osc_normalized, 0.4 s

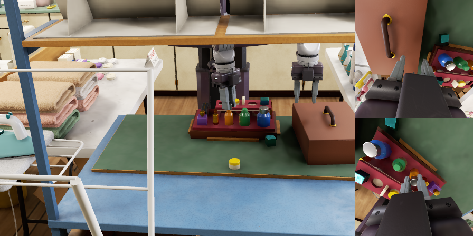R 448 67 126, 6 8 -99, 75 -67 -1, 20. L 466 322 158, 0 0 -100, -1 -100 0, 45. Base. Camera 1955 171 750, -90 -17 -40, -16 98 -6

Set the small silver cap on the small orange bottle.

[-0.002, -0.004, -0.066, -0.005, -0.002, 0.001, 0.75, 0.000, 0.000, 0.000, 0.000, 0.000, 0.000, 0.05, 0.000, 0.000, 0.000]
